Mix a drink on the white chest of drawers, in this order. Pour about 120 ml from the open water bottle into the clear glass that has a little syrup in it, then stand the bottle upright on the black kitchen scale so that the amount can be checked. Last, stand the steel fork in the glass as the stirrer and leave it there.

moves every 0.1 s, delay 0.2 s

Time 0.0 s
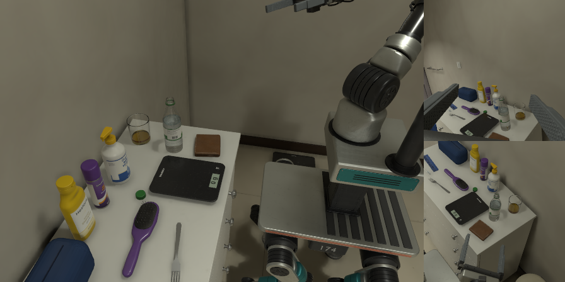C542 R561590516416507446450529582128e669560485

hold
R498501497501500499500
R494502492502501498500
R488503482505502496500
R482504471508503494500
R475506460511505491500
R469508452513506489500
R465511448514506488500
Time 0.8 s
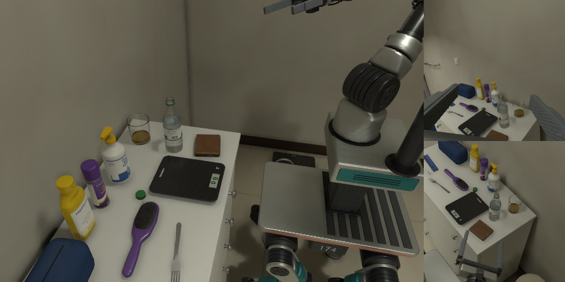C542 R557591509415514449453526585128e666552476

R463514447514506488500e480472440
R462520451513505489500e487483452
R462525456511505490500e492491467
R460532464509504492500
R458539472508503494500
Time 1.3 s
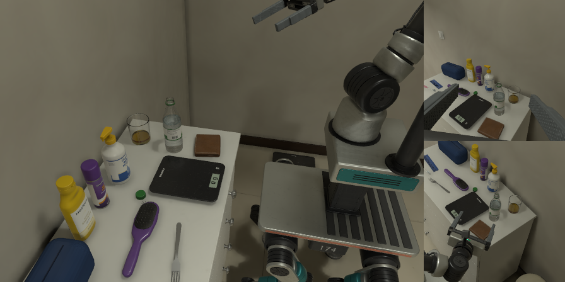C542 R543597488416538462465515592128e658541453

R457545479507502495500
R456550483506502496500
R456551484505502496500
R456552485505502496500
R458549486505502496500
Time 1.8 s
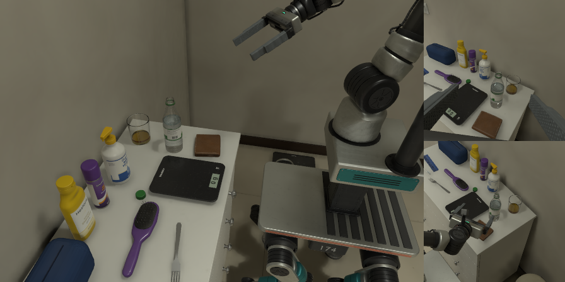C542 R525614477418548470469507595128e644536456

R462544487505502496500
R465539489505502497500
R467536490504503498500e404504452
R467536491504502498500e412513455
R473531492503502498500e433516468
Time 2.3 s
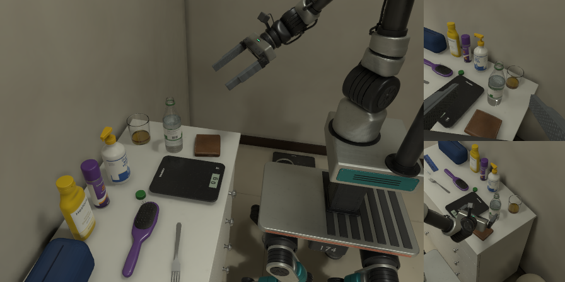C542 R509634471420555475472503596128e606532445

R480524494
R488514496
R494506498501501500500
R498502500
hold
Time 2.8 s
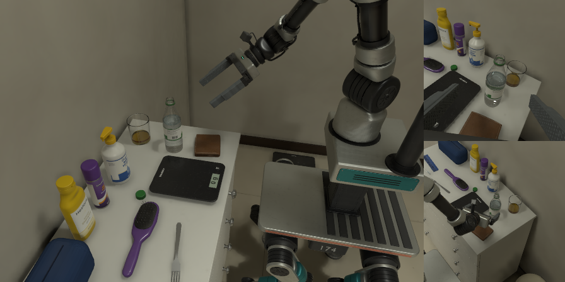C542 R499645468421558478474501597128e587537435

hold
hold
R496504499500500500460
R491509498
R482518496
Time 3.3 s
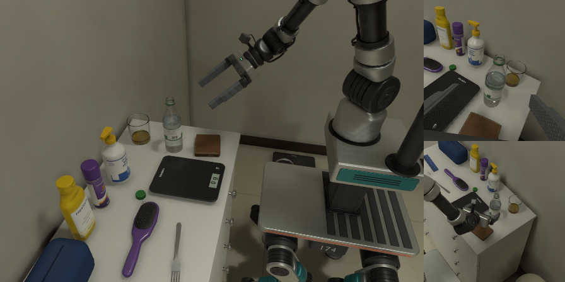C542 R499645468421558479475500597122e587537435

R474526495
R465535493
R459542492
R456545491e442545485
R456545490
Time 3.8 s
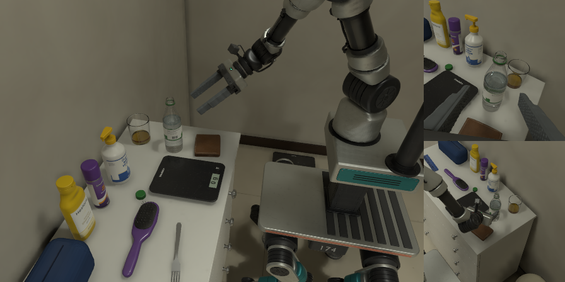C542 R488656465421558479475500597088e568547430

R458542491
R460539491
R466532493
R472525494
R481516495
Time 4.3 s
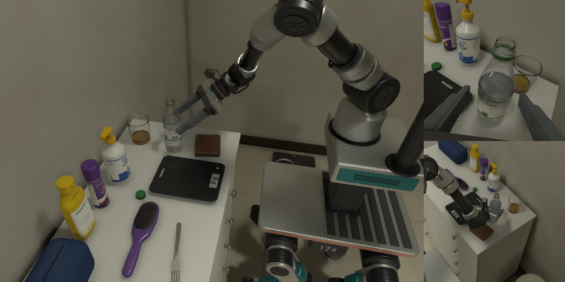C542 R470673461421558479474500597088e550564425

R488509497
R494504498
hold
hold
hold
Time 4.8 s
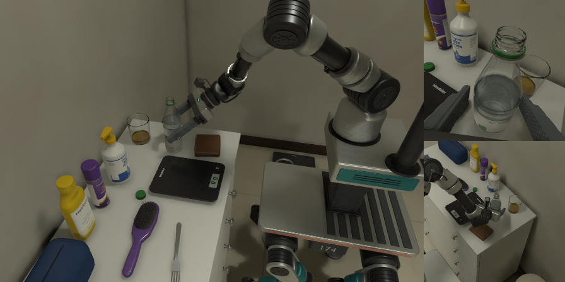C542 R465678460421558479475500597088e547569425

R500500500500500500496
hold
R500500500500500500496
R500500501500500500496
R500500501500500500496
R500500500500500500496
